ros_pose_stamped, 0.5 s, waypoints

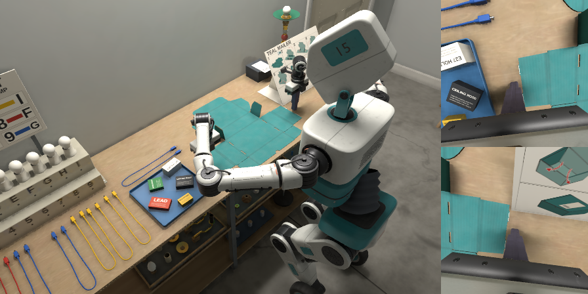R 457 -311 767, 0 0 -100, -7 -100 0, 0. L 496 281 767, 0 0 -100, -7 -100 0, 0. Base. Camera -308 919 1858, 54 -48 -69, -71 -71 -6
right_pose: {position: {x: 0.4571, y: -0.3112, z: 0.7675}, orientation: {x: -0.999, y: 0.034, z: -0.001, w: 0.000}}
right_gripper: {position: 0.0000}
left_pose: {position: {x: 0.4960, y: 0.2808, z: 0.7670}, orientation: {x: 0.999, y: -0.035, z: 0.000, w: 0.001}}
left_gripper: {position: 0.0000}
base: {forward: 0.0000, left: 0.0000, turn_left: 0.000}

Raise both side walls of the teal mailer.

right_pose: {position: {x: 0.4590, y: -0.2936, z: 0.7686}, orientation: {x: -0.999, y: 0.034, z: -0.001, w: 0.000}}
right_gripper: {position: 0.0001}
left_pose: {position: {x: 0.4949, y: 0.2655, z: 0.7685}, orientation: {x: 0.999, y: -0.035, z: 0.000, w: 0.002}}
left_gripper: {position: 0.0004}
base: {forward: 0.0001, left: 0.0000, turn_left: 0.000}
